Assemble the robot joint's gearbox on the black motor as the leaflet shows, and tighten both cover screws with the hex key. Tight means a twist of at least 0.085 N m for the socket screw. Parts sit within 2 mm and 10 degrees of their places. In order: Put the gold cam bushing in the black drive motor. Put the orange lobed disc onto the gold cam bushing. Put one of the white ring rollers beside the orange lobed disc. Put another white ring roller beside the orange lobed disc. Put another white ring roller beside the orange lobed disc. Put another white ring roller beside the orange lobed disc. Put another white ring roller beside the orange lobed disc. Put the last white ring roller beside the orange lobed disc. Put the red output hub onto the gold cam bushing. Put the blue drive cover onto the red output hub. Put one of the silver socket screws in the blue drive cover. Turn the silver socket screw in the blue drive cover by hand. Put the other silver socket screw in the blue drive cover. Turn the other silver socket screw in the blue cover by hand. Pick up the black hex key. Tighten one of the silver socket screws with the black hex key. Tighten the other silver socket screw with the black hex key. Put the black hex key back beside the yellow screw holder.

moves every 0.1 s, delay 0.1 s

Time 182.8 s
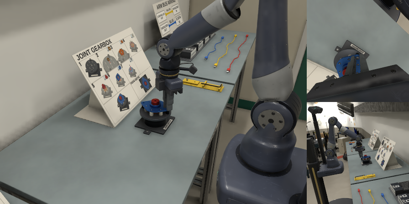C531 R516625451500600500552500415014e566508416

R500500500500452500500
R500499501500452500500
R500499501500455500500
R501500500500472500500
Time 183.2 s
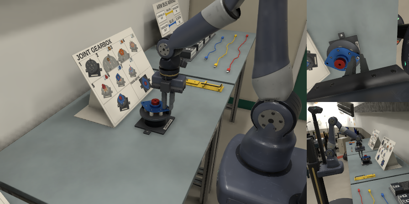C531 R516625451500600500596500471014e566508416

R501500500500490500500
hold
hold
R500500500500502500493
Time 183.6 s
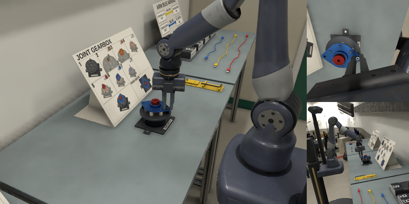C531 R516625451500600500599500487014e566508416

R500500500500506500500
R501500500500523500500
R501500500500540500500
R501500500500547500497
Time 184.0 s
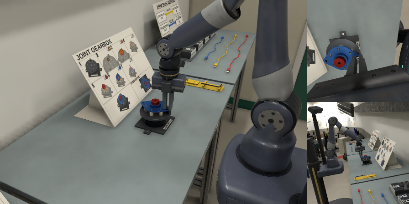C531 R516625451500600500593500463009e566508416

R501500500500548500500
R501500500500548500500
R501500499500548501500
R501500499500549501500
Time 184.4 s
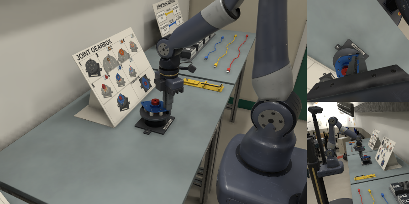C531 R516625451500600500546500411008e566508416

R501500499499549500500
R501500499499548500500
R501500499500545500500
R501500499500528500500
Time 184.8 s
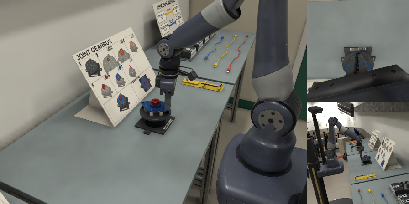C531 R516625451500600500474500403008e566508416

hold
hold
hold
R501500500500500500500
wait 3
R501500500500500500500
hold
hold
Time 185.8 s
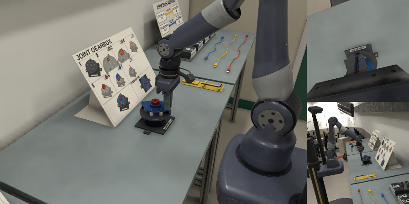C531 R516625451500600500458500409008e566508416

hold
R501500500500500500514
hold
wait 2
R500497500
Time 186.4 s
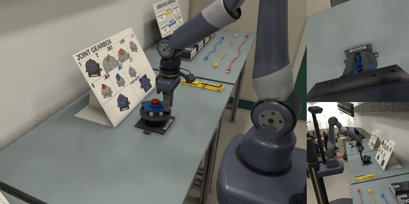C531 R516626451500600500458500409022e566508416

R500491499499499500500
R501485501499498500500
R504484510500495500500
R508486521500490499500
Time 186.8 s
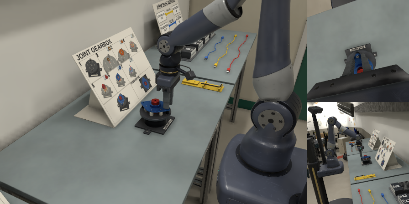C531 R516622451500600500460500409022e568508415

R512491536500483499500
R515496546500477500500
R517500552501471500500
R517503554501467500500
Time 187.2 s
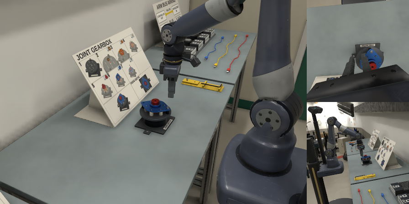C531 R521618465500600499482499402022e569508419

R516505553500465499500
R517506554501462499500
R517507552501461500500
R517508551501461500500
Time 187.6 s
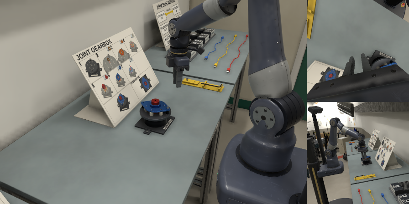C531 R528620489500600500535500406022e567512432

R516509551501461500500
R516509551500461500500
R516511552500462499500
R516512551501464499500
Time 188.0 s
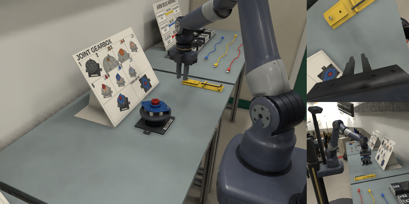C531 R537624514500600499585500447022e566522451

R516513551501466500500
R516513548501470500500
R514515543501476500500
R510514533501483500500
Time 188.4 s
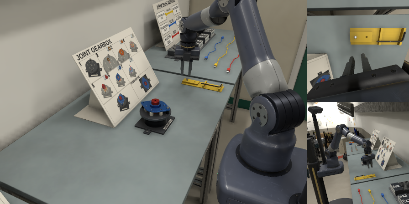C531 R543630534500600499599500489022e567532463

R507511521501490500500
R504508511501495500500
R502504504500498500500
R500501500500499500500
